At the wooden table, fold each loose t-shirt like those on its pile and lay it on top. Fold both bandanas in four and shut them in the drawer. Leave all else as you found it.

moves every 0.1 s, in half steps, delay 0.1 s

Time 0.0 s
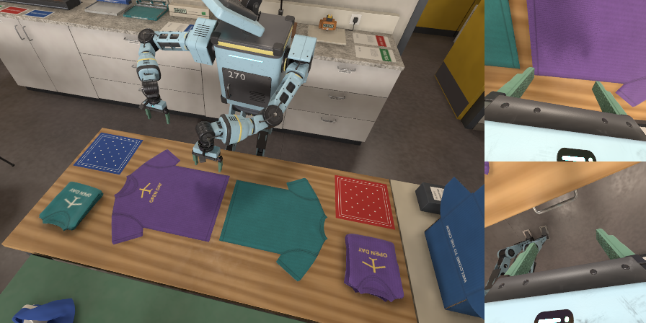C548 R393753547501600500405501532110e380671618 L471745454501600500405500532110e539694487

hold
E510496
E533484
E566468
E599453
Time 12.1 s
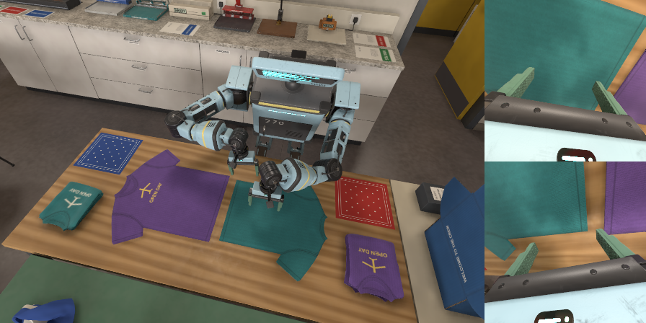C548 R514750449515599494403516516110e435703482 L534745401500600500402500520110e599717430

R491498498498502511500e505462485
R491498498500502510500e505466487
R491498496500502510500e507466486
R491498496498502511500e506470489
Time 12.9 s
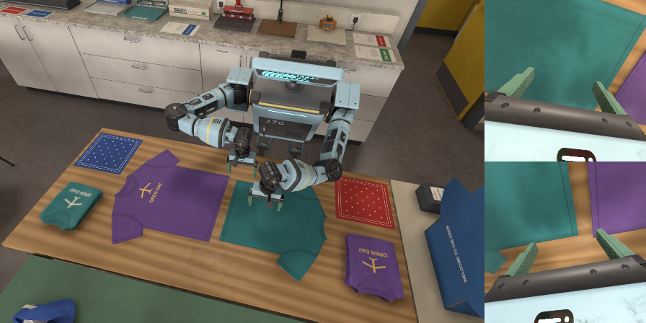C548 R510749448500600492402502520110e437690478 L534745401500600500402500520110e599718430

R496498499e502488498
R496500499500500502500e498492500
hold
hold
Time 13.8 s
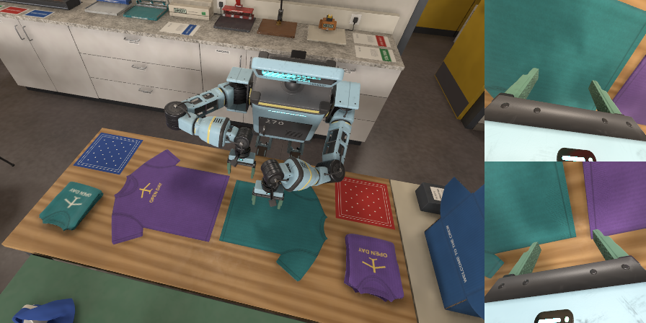C548 R509750448498600491402500520085e438688477 L538746404500600500401500516082e607720428

R502510502498500500468 L555512548500486500471e568516492
R502512502496500501500 L560514551502484500500e571516495
R505512503 L565512556502482500500e578502494
R505514503498500500500 L568512559500482500500e586486492
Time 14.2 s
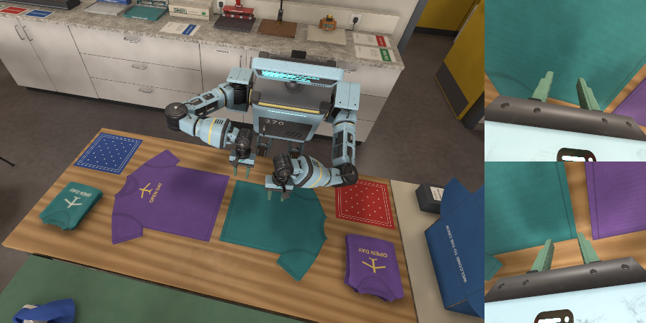C548 R510752448498599489402500520045e438690477 L550748415500600500400500504045e623722427

R504514501496502501500 L570514561500482500500e588474492
R504514501 L570516561502480500500e587464494
R503514503496500501500 L570516561502480500500e583458497
R503512503 L568514561502482500500e578450500
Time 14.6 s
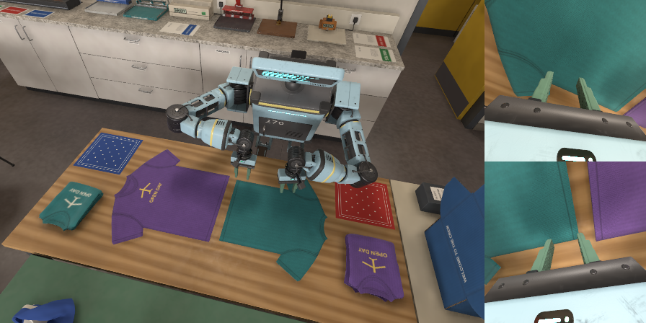C548 R511755448497599486402500521045e439691476 L565752429500600499401500490045e642715425

R503512503498500500500 L564516560502482500500e568456504
R504512501496500501500 L556518560502482500500e555478511
R504512501 L543522556502484500500e538504514
R502510500498500500500 L530524553502484500500e523514512
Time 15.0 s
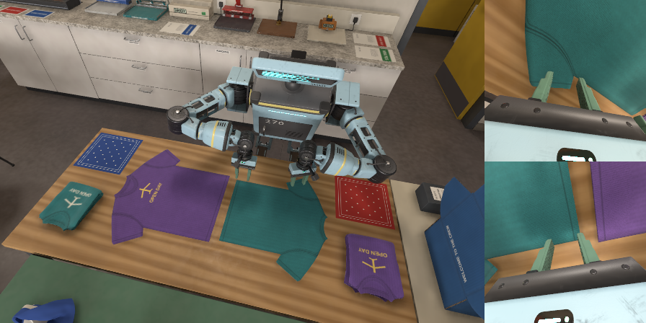C548 R512758449497599484402500521045e439693475 L579755442500600499403500476045e654710428

R500510502498500500500 L522526546502486500500e515520511
R502506502 L516520537500490500500
R502504500 L509512523
R500502500 L504504507
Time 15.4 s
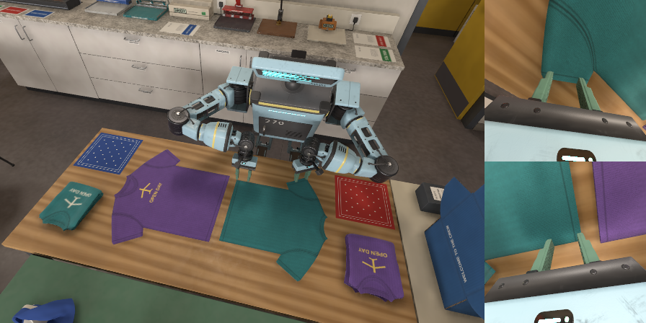C548 R512760449497598483402500521045e440694475 L583760452500600500405500468045e656714429

hold
hold
R500508502 L498508500
R503516505 L497516503
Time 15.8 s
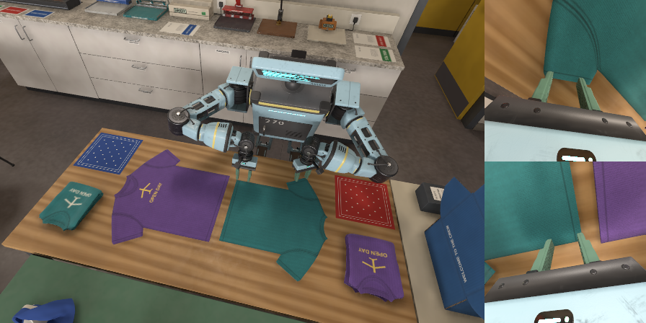C548 R512761449497598483402500521045e440694475 L583761452500600500405500468045e656714430

R504520507 L495520505
R504522507 L495522505
R504522507 L497522505
R503516505 L497518505
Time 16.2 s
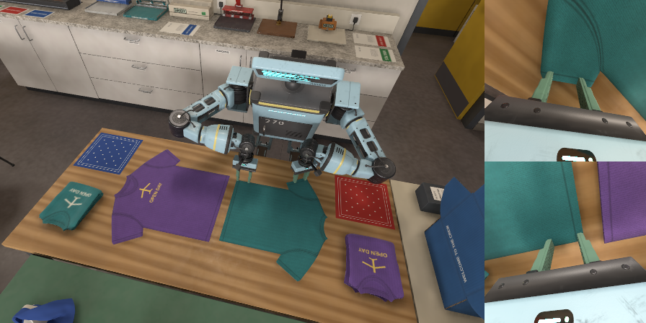C548 R513765451497598483402500521045e440698475 L582766453500600500405500468045e655717430

R500510502
hold
R500500500
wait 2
R500502500 L500504500
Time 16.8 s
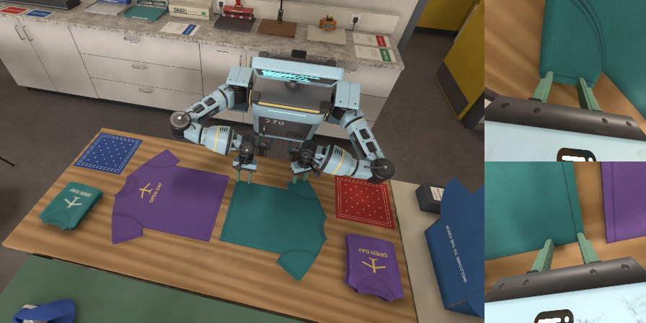C548 R513767451497598483402500521045e440698475 L582767453500600500405500468045e655718431

R500506500 L500506500
hold
hold
hold
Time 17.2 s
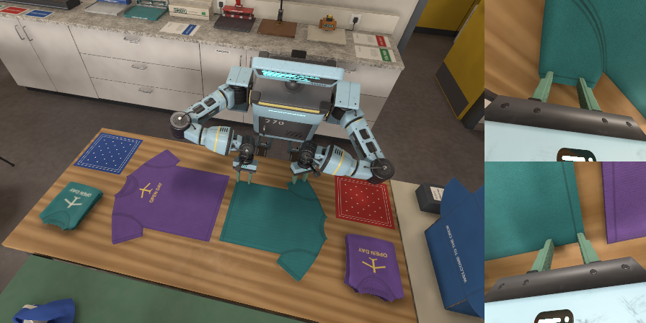C548 R513767451497598483402500521045e440699475 L582768453500600500405500468045e655718431

R500502500 L500504500
R500504500 L500506500
R500504500
hold
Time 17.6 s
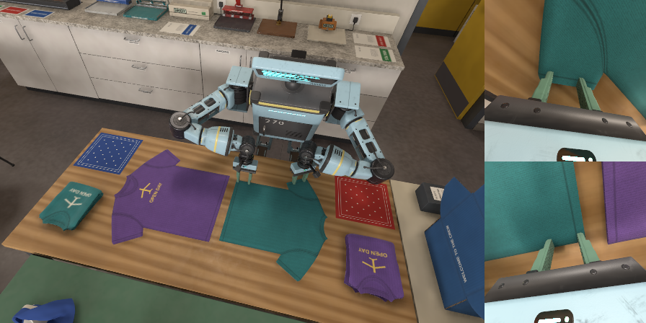C548 R513768451497598483402500521045e440699475 L582768453500600500405500468045e655719431

hold
R500504500 L500502500
R500506500 L500506500
hold
hold
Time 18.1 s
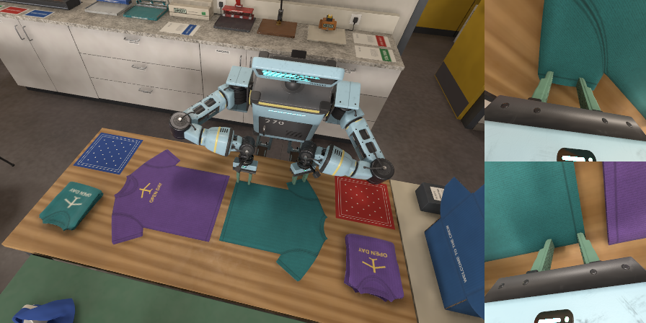C548 R513769451497598483402500521045e441700475 L582769453500600500405500468045e655719431

hold
R500504500 L500504500
R500506500 L500506500
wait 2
R502506500500500500497 L500504500500500500497
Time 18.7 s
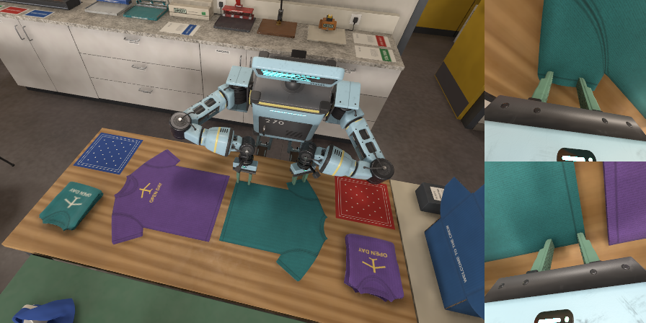C548 R513769451497598483402500521045e441700475 L582769453500600500405500468045e655719431

R506506499500500500496 L500504500500500500496
R508506498
R510506498500500500497 L500504498500500500497
R510506498
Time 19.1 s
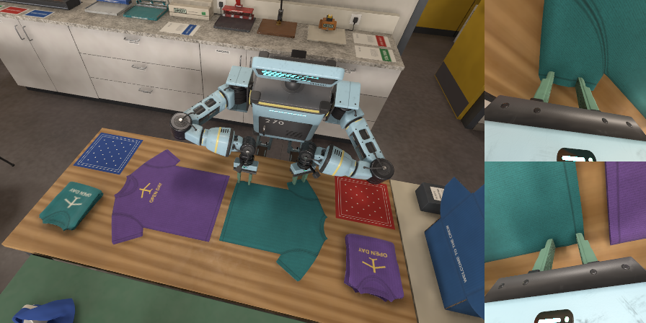C548 R514769451496598483402500521038e442700473 L582769453500600500405500468039e655719431

R508504498500500500497 L500504500500500500497
R508504498
R510504498502500500497 L500504500500500500497
R510504500
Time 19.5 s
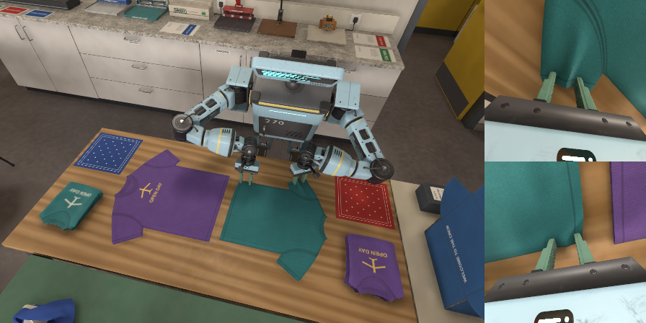C548 R516769451496598482402500521032e443701472 L582769453500600500405500468033e655719431

R508504498500500500497 L500504500500500500497
R504504499
R502504500500500500497 L500504500500500500497
hold
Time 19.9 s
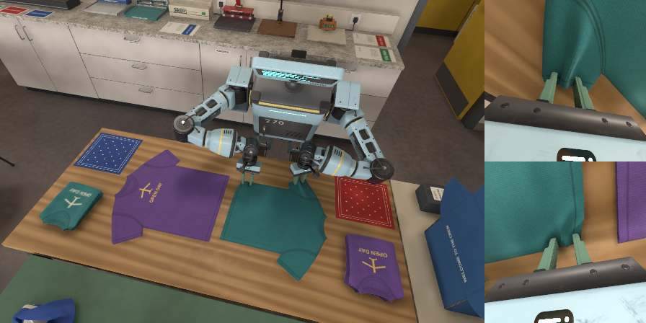C548 R517769450496598483402500521026e444701471 L582769453500600500405500468028e655719431

R500504500500500500497 L500504500500500500497
hold
R500504500500500500497 L500504500500500500497
hold
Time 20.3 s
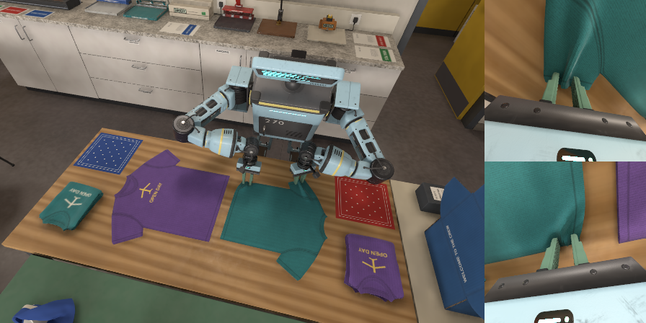C548 R517769450496598482402500521021e444701471 L582769453500600500405500468022e655719431

R498504500500500500497 L500504500500500500497
hold
R500504500502500500497 L500504500500500500497
hold
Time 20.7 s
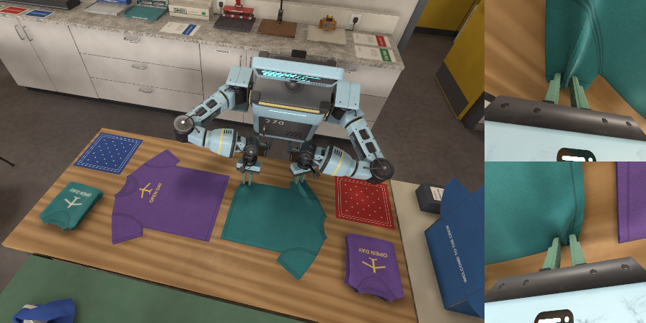C548 R517769450496598482402500521015e444701471 L582769453500600500405500468017e655719431

R500504500500500500497 L500504500500500500497
hold
R498504500500500500497 L500504500500500500497
R498504500500500500494 L500504500500500500493
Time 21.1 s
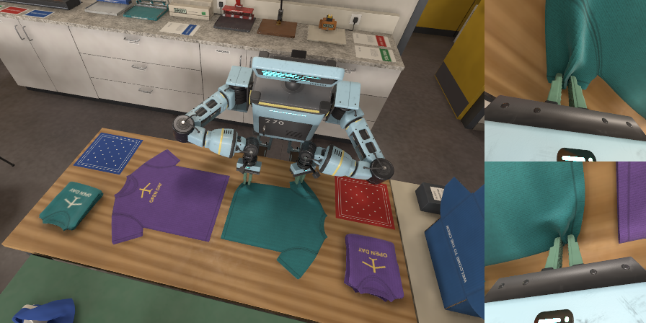C548 R517769450497598482402500521008e444701471 L582769453500600500405500468011e655719431

L500504500500500500495
hold
hold
R500496500504500501500 L502488500502504500500
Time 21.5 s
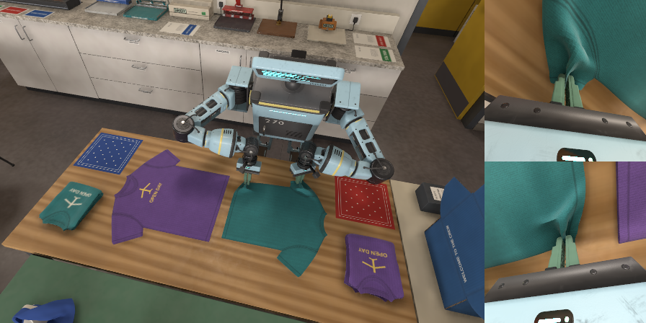C548 R517769450497598482402500521005e444701471 L582769453500600500405500468005e655719431

R500486498508500500500 L502474498504510501500
R499480496510500498500e498480498 L499466494506514501500
R497480497512500498500e496476499 L498462492506514501500
R497478495512500498500e496484501 L497458484506516501500
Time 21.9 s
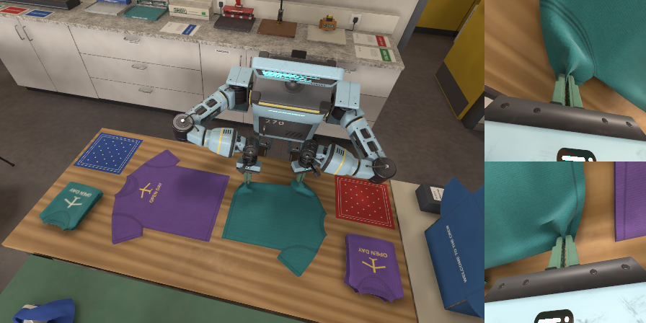C548 R517765450497599490402500521005e444697471 L582762452499600503403500476005e656715430

R498476490512500498500e496488501 L495456478508518500500
R497476486514500497500e500484498 L494456473509520502500
R496476482516500497500 L493456465509522502500
R496474480518500496500 L491456457508522500500
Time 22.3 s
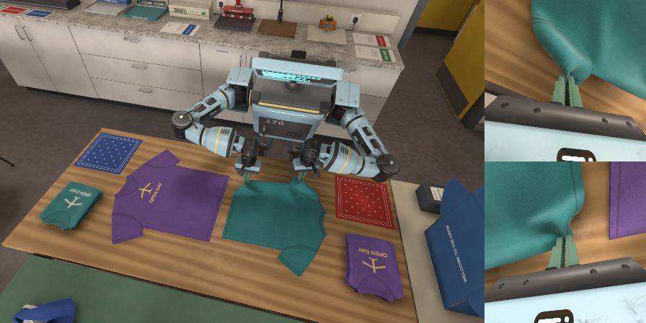C548 R516760447500600500402500521005e444694470 L580752446499600510400500491005e656709428

R493476477518500496500 L489460449510522498500
R492480473518500496500 L487464439510524498500e485472489
R491482469518500496500 L486470433510526500500e481470488
R491484467518500496500 L485478430510526500500e477462487
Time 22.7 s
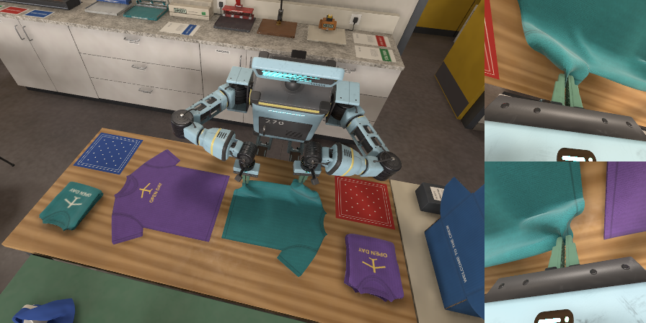C548 R515755441503599513402500521005e445692469 L578744433502598517400500510005e653703425

R491490467518500496500 L485486428510524498500e470466486
R490494463518500496500 L482492424508526498500e460472486
R491500467516500497500 L483502430508524498500e458470486
R494500481510500498500 L490502455506514499500e474478491
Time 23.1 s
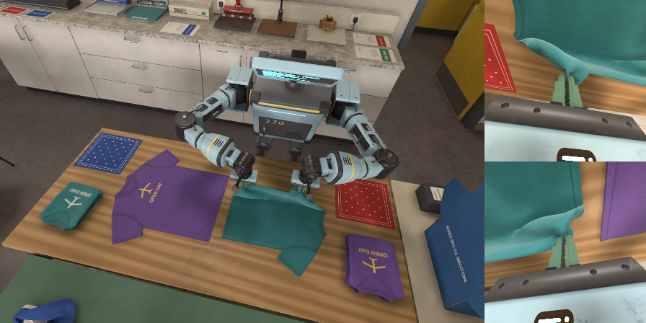C548 R513753433506596526402500521005e449693466 L574743417507597524404500528005e645695422

hold
L500500500498502500500
R500498500 L500500502
hold
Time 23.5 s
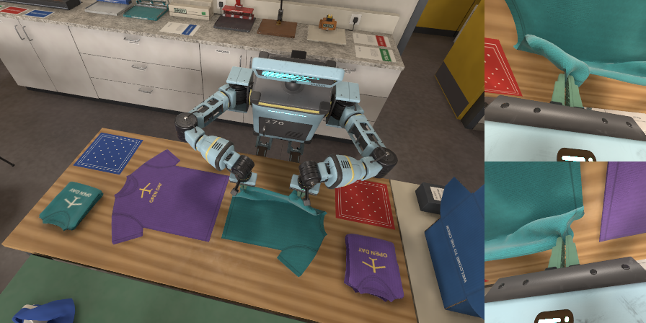C548 R513753433506596528402500521005e449693465 L574743415508597524405500531005e644695422

hold
hold
hold
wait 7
R497506486508500498500 L494510471503510497500
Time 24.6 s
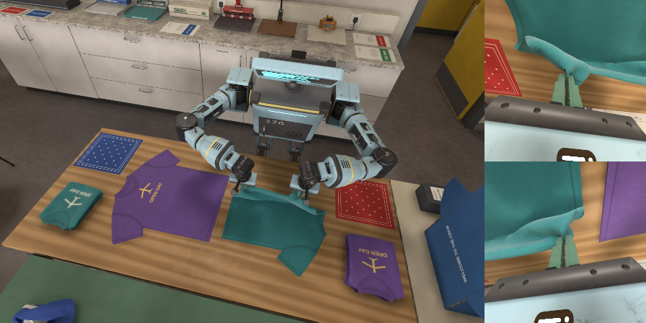C548 R513753433506596528402500521005e449693465 L574743415507597524405500530005e644695422

R492510473516500497500 L488520441507522496500
R492514471518500496500 L485528438509524496500e447490493
R495516475516500497500 L488532443509524496500e443486494
R495518478516500497500 L490534453507524496500e446500497
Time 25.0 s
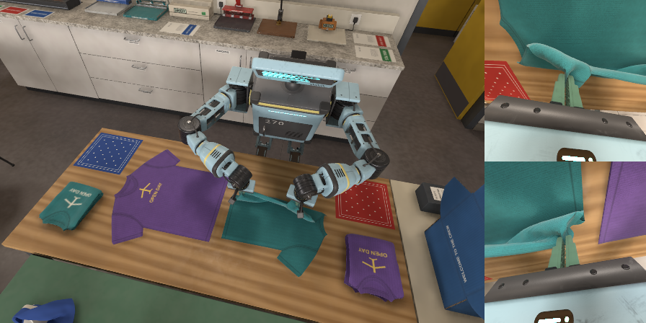C548 R511756427508592539402500521005e455696461 L571748402515595529411500546005e632694420

R494520483516500499500 L492540461505522497500
R495522485514500499500 L493542469505520495500
R498522488512500498500 L495542477505518495500
R499520494512500498500 L496540482505516495500
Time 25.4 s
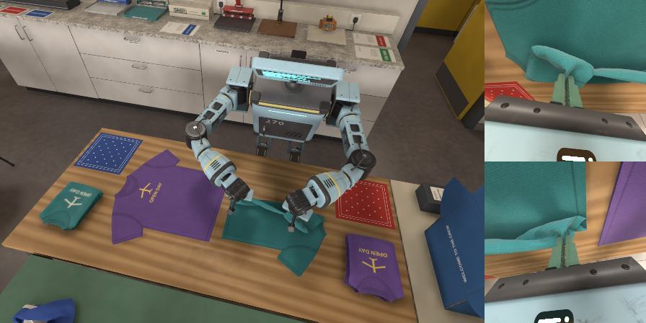C548 R510761423510586549402500521005e460700458 L570757395522592531419500559005e621698420

R499518496510500498500 L498536488503516497500
R500518498510500498500 L497534495503514497500
R500516498508500498500 L499530496503512497500
R500510498504500499500 L500516498
